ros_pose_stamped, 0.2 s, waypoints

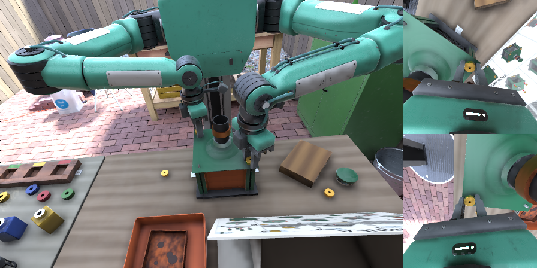R 403 -68 963, 0 0 -100, 95 31 0, 25. L 548 78 964, 0 1 -100, 90 43 0, 24. Base. Camera 912 -6 1392, -75 -8 -65, 0 99 -12
right_pose: {position: {x: 0.4028, y: -0.0678, z: 0.9633}, orientation: {x: -0.588, y: -0.809, z: 0.000, w: 0.000}}
right_gripper: {position: 0.0247}
left_pose: {position: {x: 0.5480, y: 0.0777, z: 0.9635}, orientation: {x: -0.532, y: -0.847, z: -0.003, w: 0.001}}
left_gripper: {position: 0.0243}
base: {forward: 0.0000, left: 0.0000, turn_left: 0.000}

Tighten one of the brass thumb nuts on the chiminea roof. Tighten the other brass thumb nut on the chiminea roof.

right_pose: {position: {x: 0.4030, y: -0.0670, z: 0.9627}, orientation: {x: -0.585, y: -0.811, z: 0.000, w: 0.001}}
right_gripper: {position: 0.0000}
left_pose: {position: {x: 0.5474, y: 0.0776, z: 0.9628}, orientation: {x: -0.530, y: -0.848, z: -0.001, w: 0.004}}
left_gripper: {position: 0.0002}
base: {forward: 0.0001, left: 0.0000, turn_left: 0.000}
